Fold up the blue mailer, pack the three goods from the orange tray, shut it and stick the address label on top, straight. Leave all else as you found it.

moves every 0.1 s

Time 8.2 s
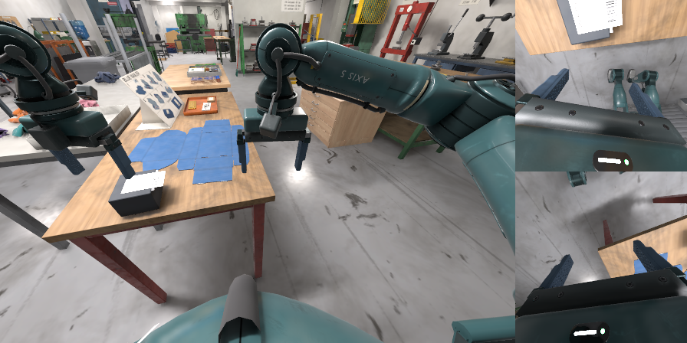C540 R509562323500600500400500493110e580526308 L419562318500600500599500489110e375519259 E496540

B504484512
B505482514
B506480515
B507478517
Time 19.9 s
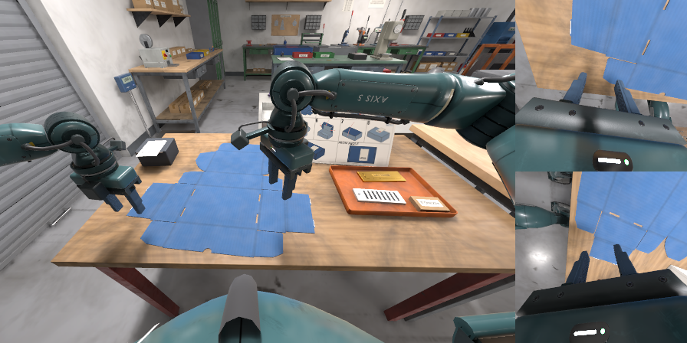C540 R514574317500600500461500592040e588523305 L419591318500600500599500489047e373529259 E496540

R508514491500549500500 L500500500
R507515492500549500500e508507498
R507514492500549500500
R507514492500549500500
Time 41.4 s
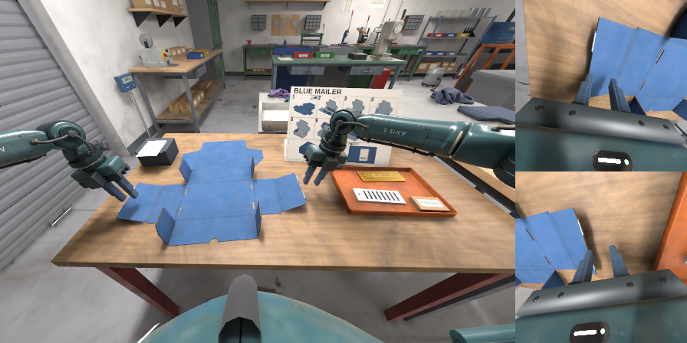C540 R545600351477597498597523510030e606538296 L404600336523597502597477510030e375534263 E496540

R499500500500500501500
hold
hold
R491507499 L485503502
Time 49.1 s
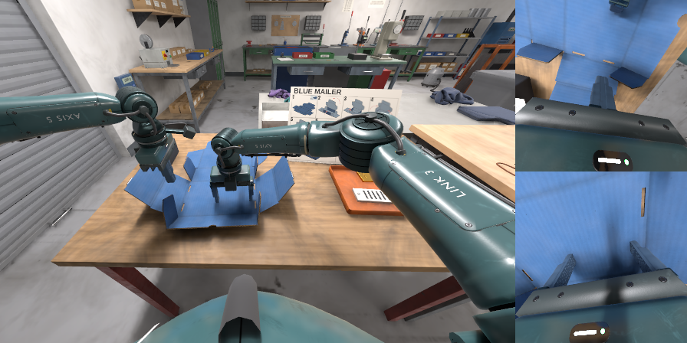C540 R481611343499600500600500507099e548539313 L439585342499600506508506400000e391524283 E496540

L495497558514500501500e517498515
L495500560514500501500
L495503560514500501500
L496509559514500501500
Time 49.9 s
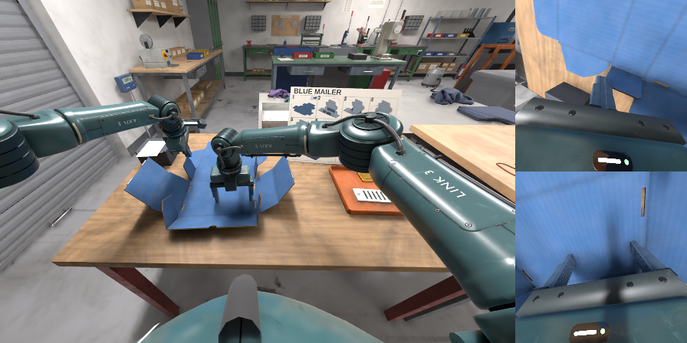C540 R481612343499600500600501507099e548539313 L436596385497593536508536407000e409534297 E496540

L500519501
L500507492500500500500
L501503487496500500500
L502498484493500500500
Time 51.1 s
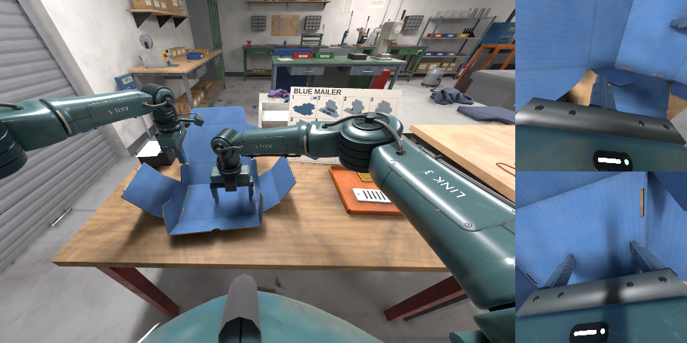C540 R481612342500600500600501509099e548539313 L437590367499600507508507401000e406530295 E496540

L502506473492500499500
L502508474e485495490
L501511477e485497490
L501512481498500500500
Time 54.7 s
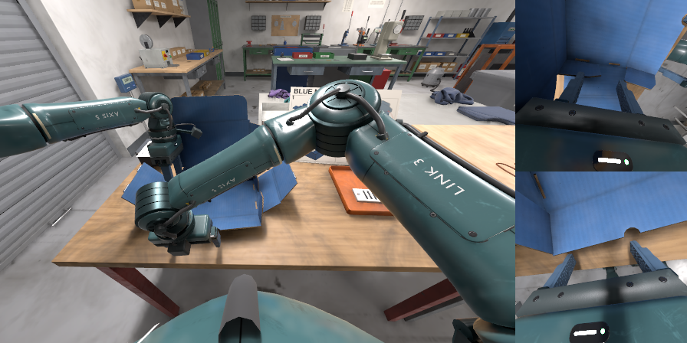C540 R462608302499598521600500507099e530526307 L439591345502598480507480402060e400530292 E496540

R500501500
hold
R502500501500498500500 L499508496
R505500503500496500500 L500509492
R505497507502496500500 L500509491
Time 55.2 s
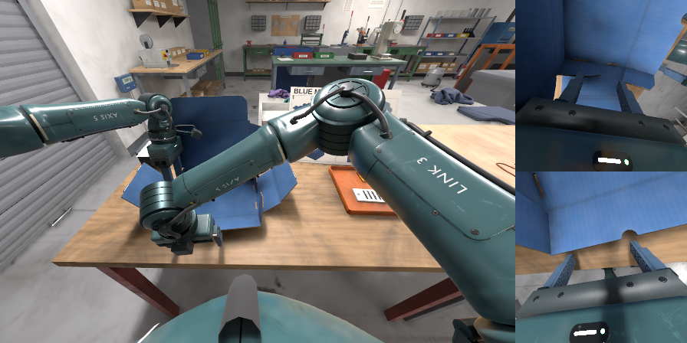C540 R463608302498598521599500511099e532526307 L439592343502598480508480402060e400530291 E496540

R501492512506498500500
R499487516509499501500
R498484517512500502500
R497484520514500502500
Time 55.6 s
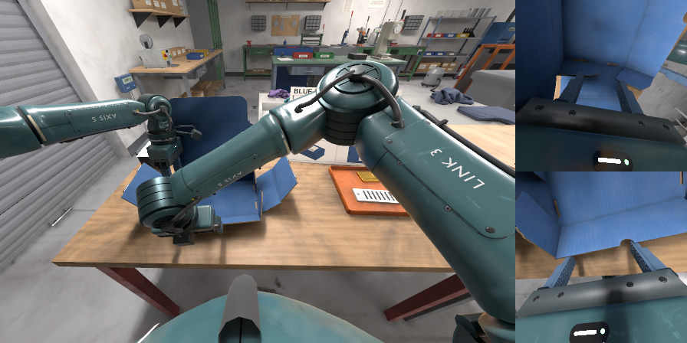C540 R463602309495593535599500512099e532521306 L439592343502598480508480402060e399530291 E496540

R497486522515500502500
R497489523514500502500
R497492522513500501500
R497495519510500501500
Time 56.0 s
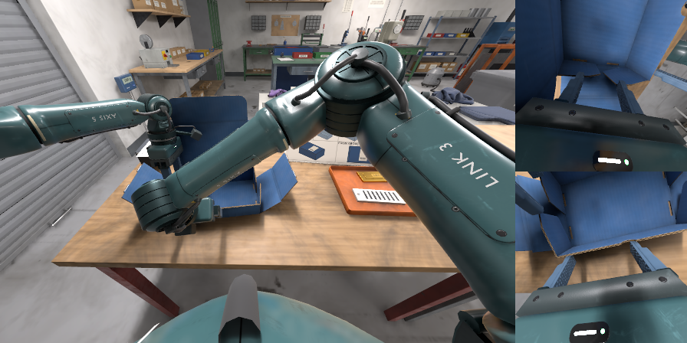C540 R462598317493585553599500513099e530517304 L439592343502598480508480402060e399530291 E496540

R498497515506501501500e498495497
R499499509 L498508496500499501500
L497510496507496502500
L497512495511496502500
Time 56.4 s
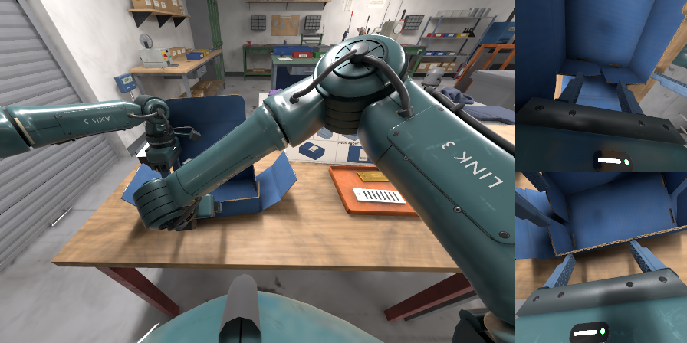C540 R461597320493583556599500513099e530515303 L439593343501599490511490401060e396529289 E496540

R500501502 L497512495512498502500
L500511495508499501496
L502511494
R501501496 L503512495
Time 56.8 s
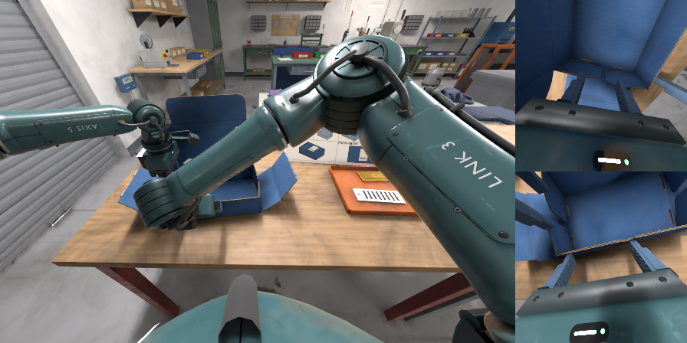C540 R462597320493583556599500512099e530515303 L439593343501600501513501401055e392528285 E496540

R501499489
R512498485499500500460
R533499486499500500460
R552498494496499502460
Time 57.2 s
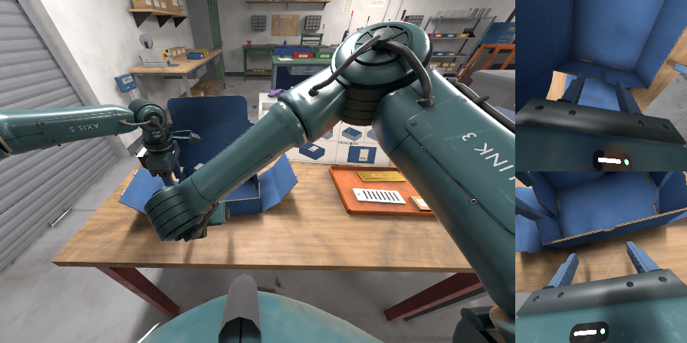C540 R471596314492583555599501513083e534513304 L440593343500600501513501401055e392528285 E496540

R562497503491498504500e573487510
R567496508488497506500e589491504
R567496509487497507500e597498494
R568496509487497507500e598503481
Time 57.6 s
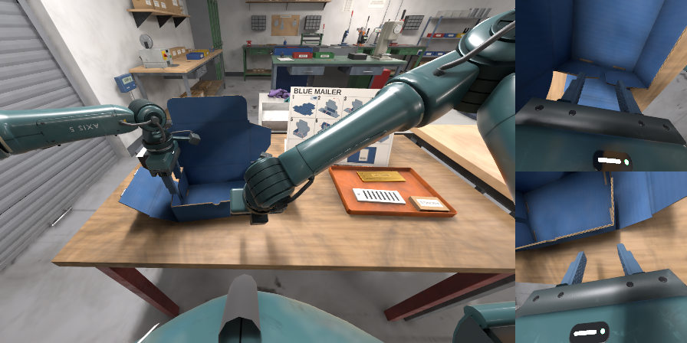C540 R500594318482590540598513516056e570509305 L440593343500600501512501401055e392528285 E496540

R567495509487497506500
R567495509487497506500
R567496510487497507500
R562496517487497507500
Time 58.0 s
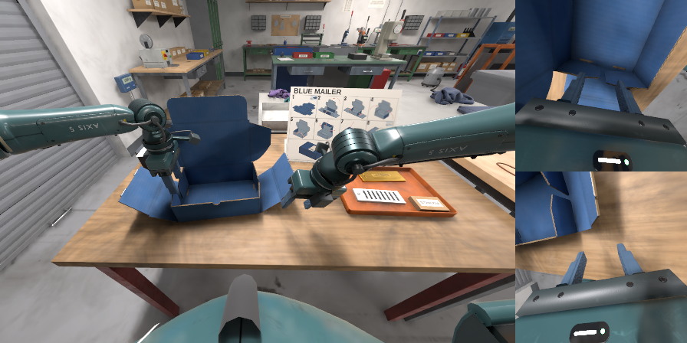C540 R529592322470593521595527517056e609516288 L440593343500600501512501401055e392528285 E496540

R553496529487497506500
R534497544490497504500
R508499558495498502500e481500523
R491500557
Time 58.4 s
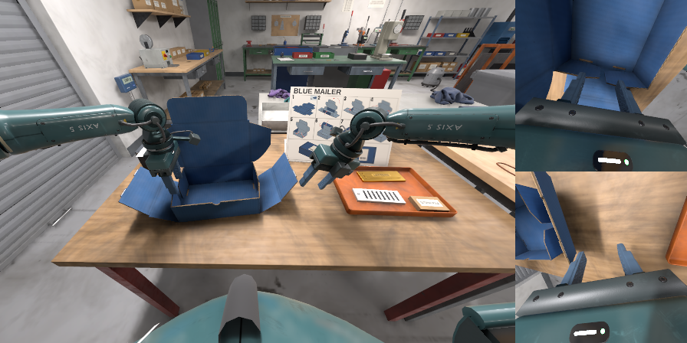C540 R539590342464593508592534516056e615523285 L440593342500600501512501401055e392528285 E496540

R489500544
R493501527
R496501512
R498501504
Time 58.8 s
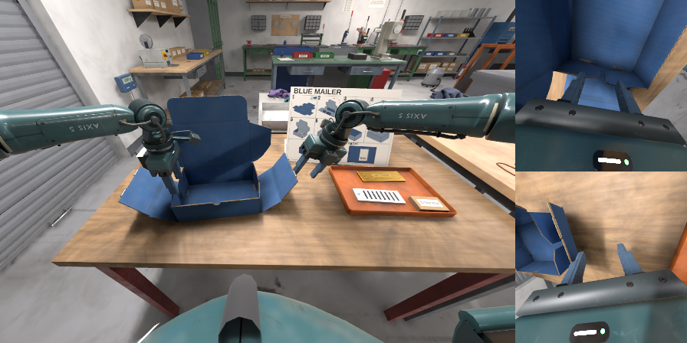C540 R537591351464593508593534516056e607523293 L440593342500600501512501401055e392528285 E496540

hold
hold
hold
R486501500500500504507
R472501500499499507513
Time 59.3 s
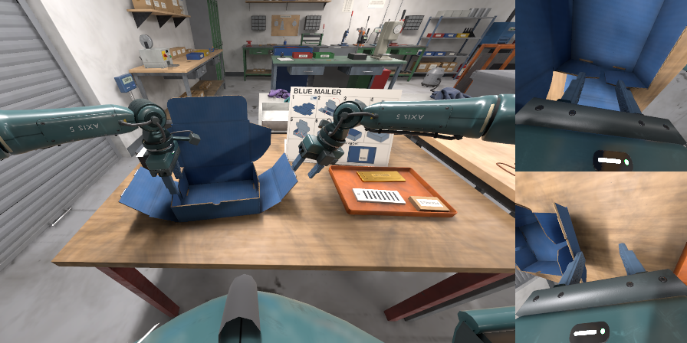C540 R533591351461592509591537516066e606524294 L440593342500600501512501401055e392528285 E496540

R464497499499499508500
R461494497499499507505
R456499496500499506500
R457501497502499505500
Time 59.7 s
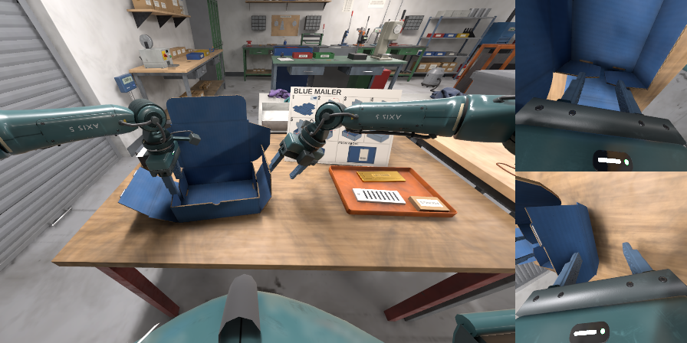C540 R519589350453588507587546517074e600525299 L440593342500600501512501401055e392528285 E496540

R460505498503500501500e476494513
R463509498505501497492e469488514
R468508500507502491500e464481512
R475506501508503487492e459475509
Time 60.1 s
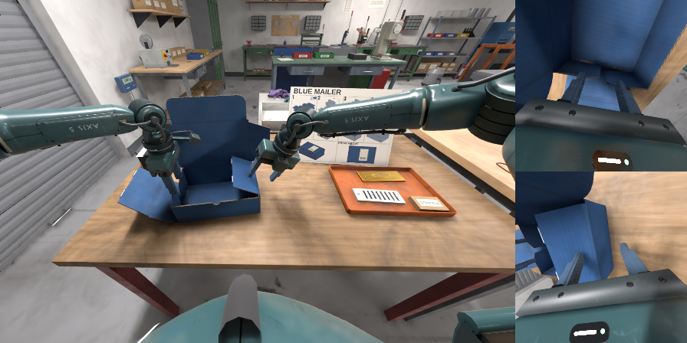C540 R503592349457589514589541519066e588520304 L440593342500600501512501401055e392528285 E496540

R480504503509504485493
R485508503509504483493
R491514504509505484500
R496519505508505487494e466495504
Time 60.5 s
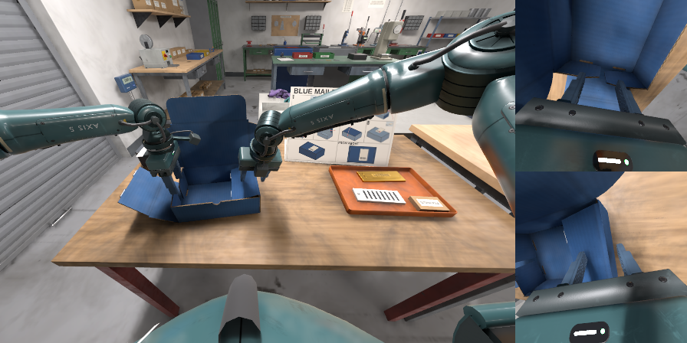C540 R496596350481594530598514517050e569510306 L440593342500600501512501401055e392528285 E496540

R499521505507504489500e477507506
R501522504506503491492e483513507
R502524503504503493500e486513506
R503523502502502495493
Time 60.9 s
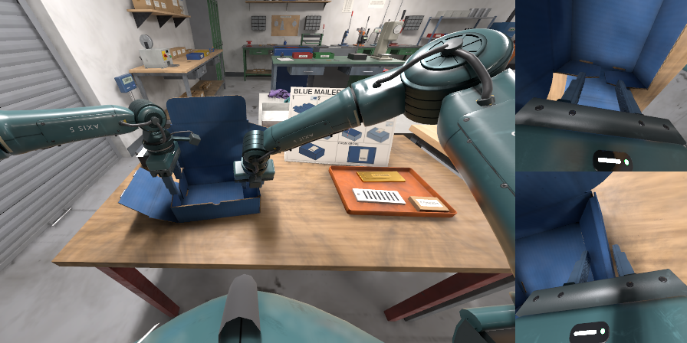C540 R496605351493593537599502513036e561514309 L440593342500600501512501401055e392528285 E496540

R503516501500501497500
R503507502500501498492e502507502
R504503502
R507501502500500499492
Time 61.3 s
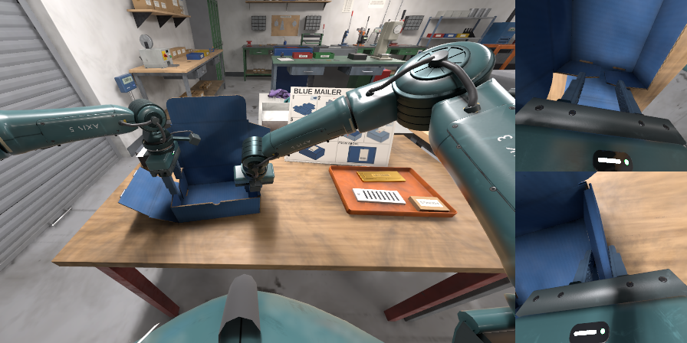C540 R497607351495593538599501512028e560517310 L440593342500600501512501401055e392528285 E496540

R508500502
R507500502499501498492
hold
R504500502500501498493
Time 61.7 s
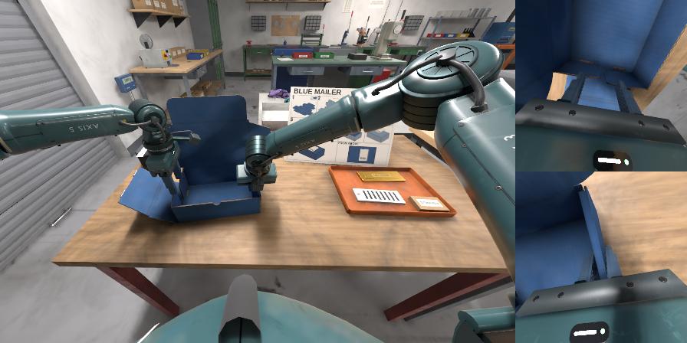C540 R498607351494593537599502513015e562517310 L440593342501600501512501401055e392528285 E496540

R503500502
R501501502500500498495
hold
R500501501500501499497
hold
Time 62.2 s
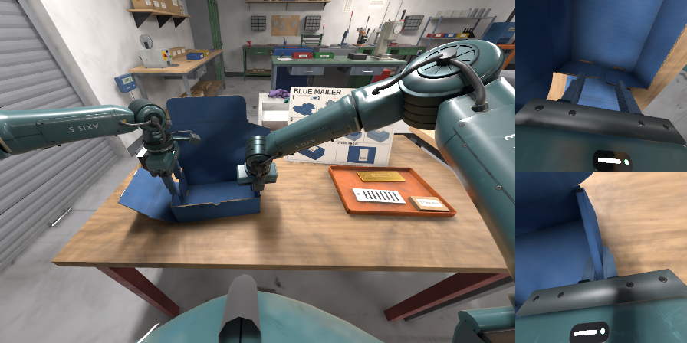C540 R499607351495593538599500513008e562517309 L440593342500600501512501401055e392528285 E496540

R500501501500501499497
hold
R500505501
R501509501
R501513501
R502517501e501514504
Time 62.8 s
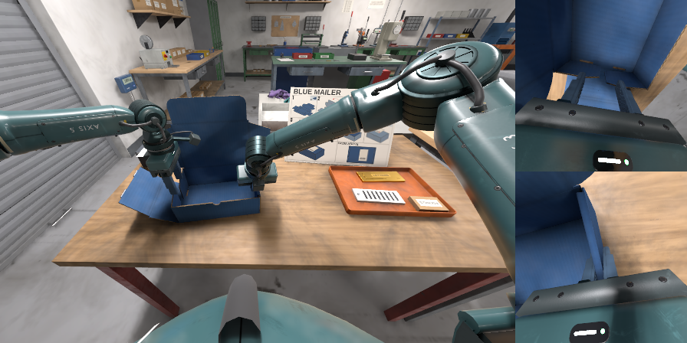C540 R499607352495592538599500514008e562517310 L440593343501600501512501401055e392529286 E496540

R502521501e502518505
R502525501499502499508e500519505
Le500500500
R502521501
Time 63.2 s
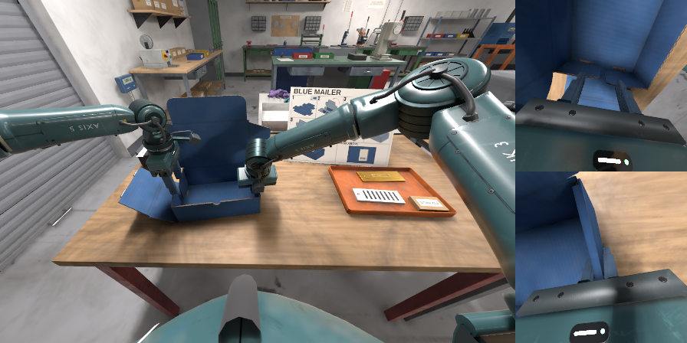C540 R499609351495593536599500514009e564521311 L440593343500600501512501401055e392528286 E496540

hold
hold
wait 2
L499501497
L498489497499498500500
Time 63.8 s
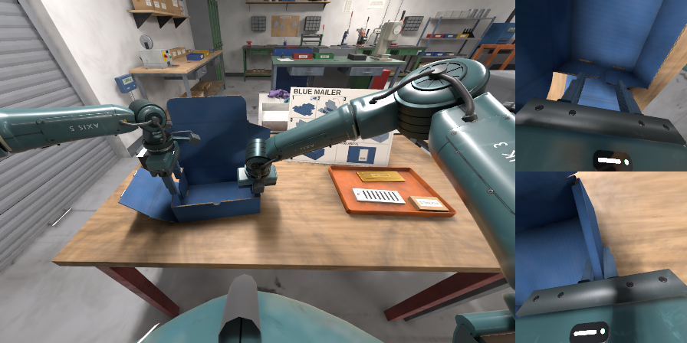C540 R499609351495593536599500514009e564521311 L440593342500600500512500401056e392527285 E496540

L495474499499488497500
L489465500498476494500
L475474498497467491500
L463487496497462490500
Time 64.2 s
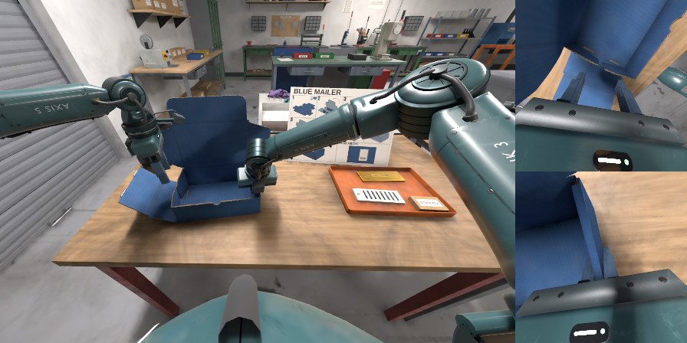C540 R499609351495593535599500514009e564521311 L434581341509600499542496410056e387525280 E496540

L457496495497461490500
L458500496497461490500e477505469
L457502496497461490500
L457502495497461490500
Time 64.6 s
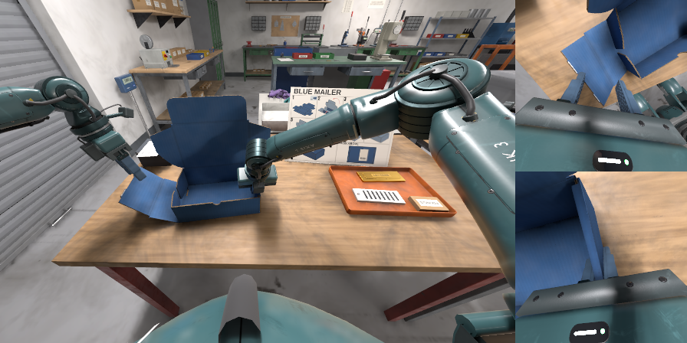C540 R499609351495593535599500514009e564521311 L415579338524597505584482449056e377528266 E496540

L457504495496461490500
L460509496497463491500
L472523497497472493500
L487534499498481495500
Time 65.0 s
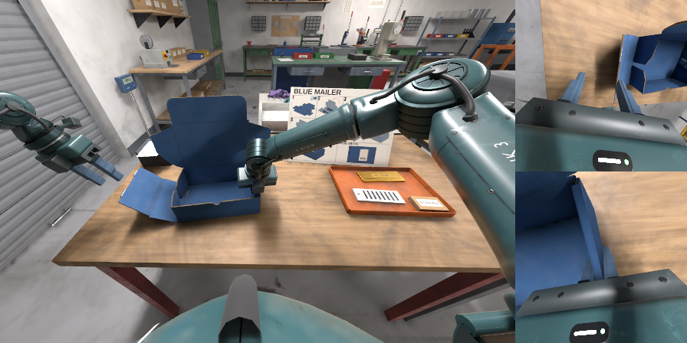C540 R499609351495593535599500514009e564521311 L400582336531594515595469495056e371533254 E496540

L497532502499490498500
L502523502
L502513502
L501506502
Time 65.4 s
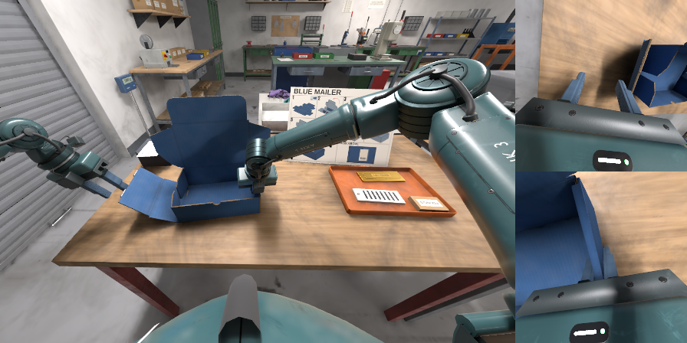C540 R499609351495593535599500514009e564521311 L399593335532593517594466507056e370536253 E496540

hold
hold
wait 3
L500502503
hold
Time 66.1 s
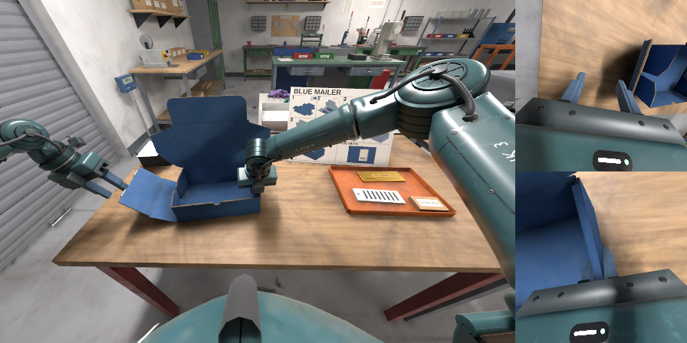C540 R499609351495593535599500513009e564521311 L399594336532593517594466507056e370536253 E496540

hold
hold
L520496502500500496508
L539491502501500492514e502495505
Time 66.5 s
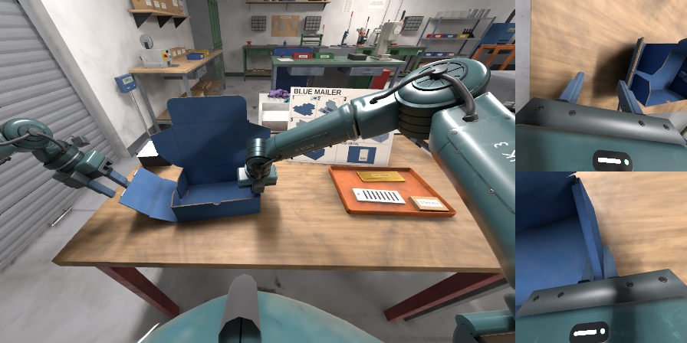C540 R499609351495593535599500513009e564521311 L405592336536592518592462507064e370536253 E496540

L544490504501501492500
L540492506501501493506
L543499507501501494500
L542502509502501496500
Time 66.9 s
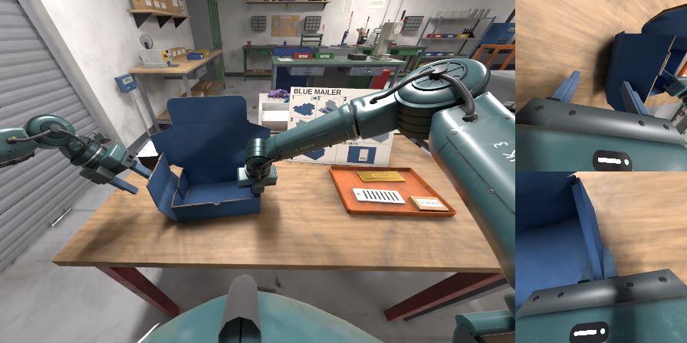C540 R499609351495593535599500513009e564521311 L421589338544588519589454505075e372534257 E496540

L539506509503501500500
L536510509504500504492
L530510508504498510500
L523507508504497515492e514485522
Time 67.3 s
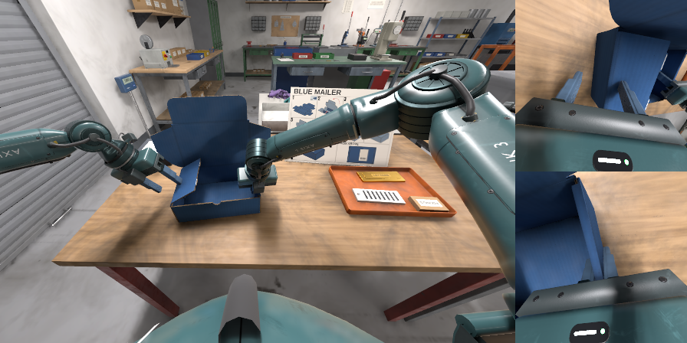C540 R499609351495593535599500513009e564521311 L437592341536590525592462504062e376533265 E496540

L518505508505496517493e516481522
L514510508505495518494e519483524
L507516507504495517500e518488522
L502519506504495515494
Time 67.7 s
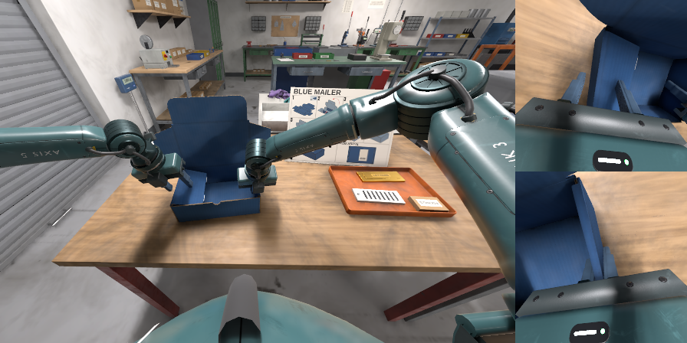C540 R499610351495593535599500513009e563522311 L442596343511594533599485508051e383526274 E496540

L499522505504496512500
L498524504503497510492
L496525503502497508500
L496524502500498506493
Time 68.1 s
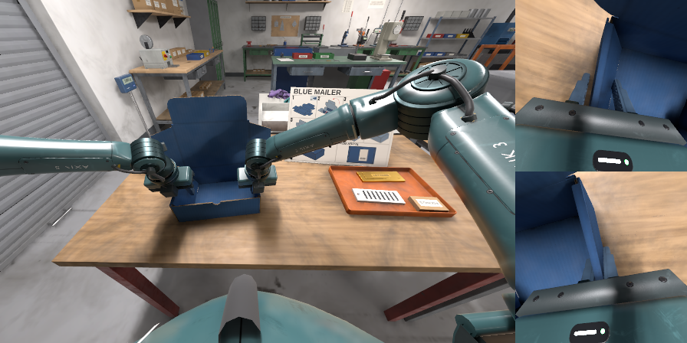C540 R499610351495593535599500513009e563521311 L442605344497592538599498512037e388526281 E496540

L496517501
L496508501499499501492
L494504501
L489503501499499501492
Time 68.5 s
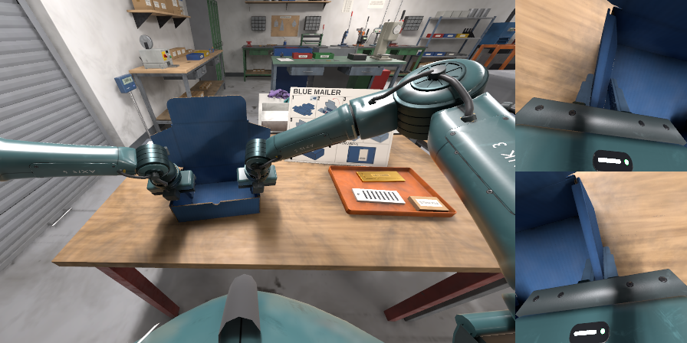C540 R499610351495593535599500513009e563521311 L442607344497593538599498513027e389528282 E496540

L488502501
L490502501499500503492
hold
L493502501500499502493
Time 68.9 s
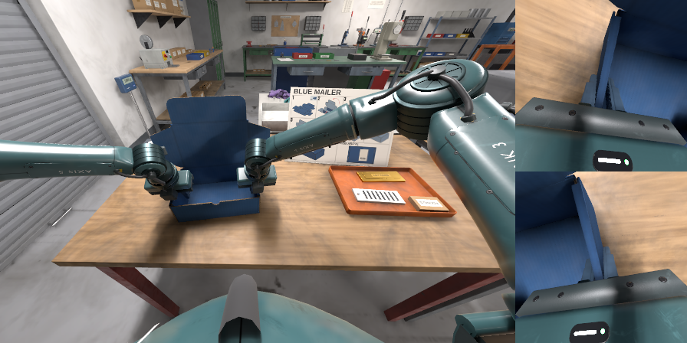C540 R499610351495594535599501513009e563522311 L441607344497593537599498512017e388528281 E496540

hold
L495503501499500502495
hold
L497503501499500501497
hold
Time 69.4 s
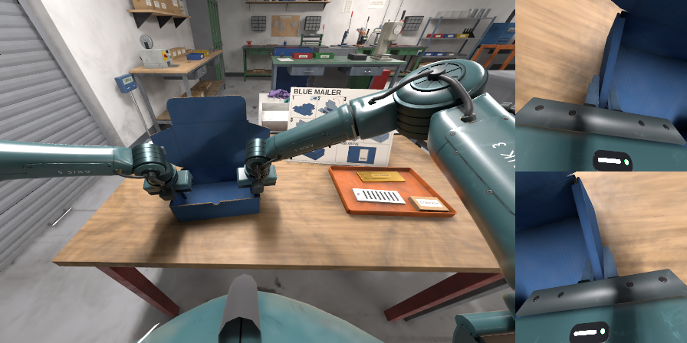C540 R499610351495594535599500513009e563522311 L440607344496593538599499513009e388528281 E496540

L497507501
L496511501
L496515501e501503502
L496519501e502504503
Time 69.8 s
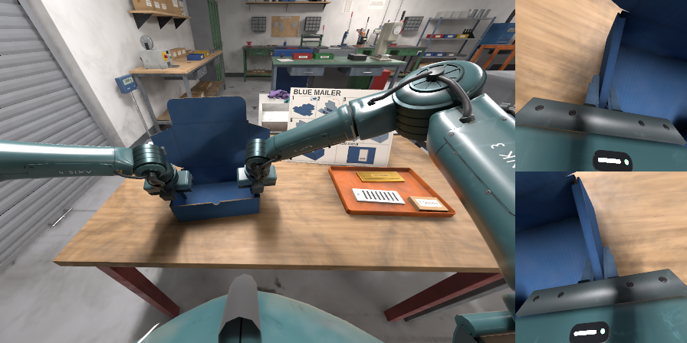C540 R499610351495594535599501513009e563522312 L440607344495592538599499513009e388528282 E496540

L495523501
L495525501499500501508
L495524500
hold
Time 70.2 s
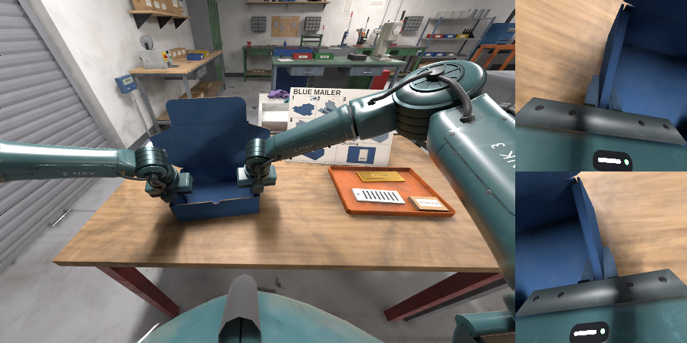C540 R498610351495594535599501513009e563522312 L440609344496593536599499514010e388528282 E496540

L495517502
hold
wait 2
R503507503 L495509503
R503501502 L495502502502501501500
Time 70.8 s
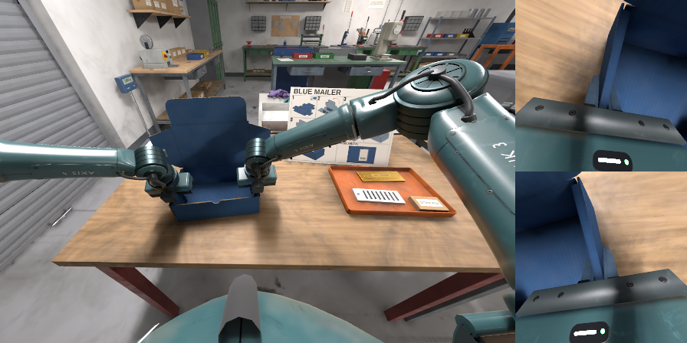C540 R499609351495594535599501513009e563521311 L440609343496593535599499514010e388528281 E496540

R504500496503502499500 L496501498
R505500488503503499500 L497501492502502501500
R506501478501504499500 L498502483501503501500
R507502473501504499500 L499502479501504501500
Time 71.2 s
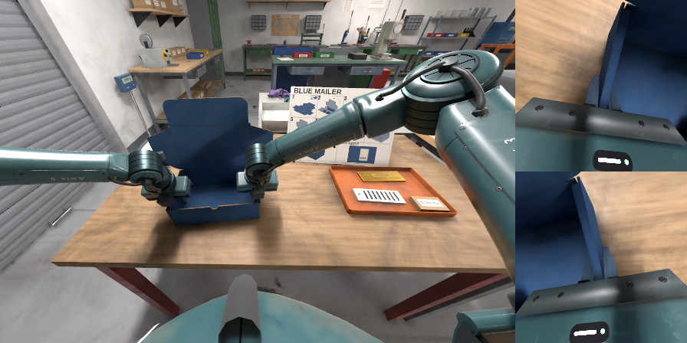C540 R500609343496593537600501509009e564519310 L441608338497593537600499510010e386528279 E496540

R507502475501504499500 L499502481500503501500
R506502481500503499500 L499503486500502501500
R505503491 L497504492500501501500
R504504497 L496505497e498499498
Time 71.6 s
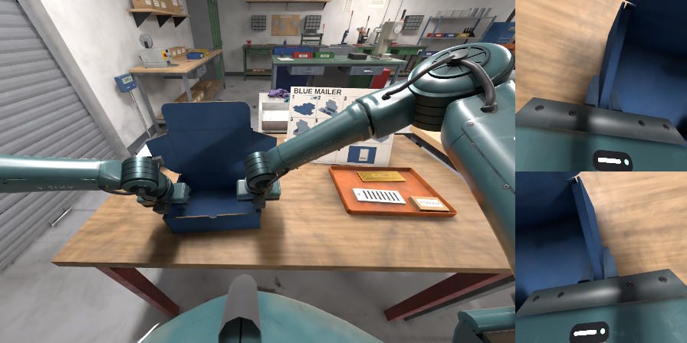C540 R501609337497593537600501506009e565517309 L441609333498593537600499507010e384528276 E496540

R503504500 Le499499499
hold
hold
R501500502501501499531 L498502503501500501531
R500497503 L499498507501501501500
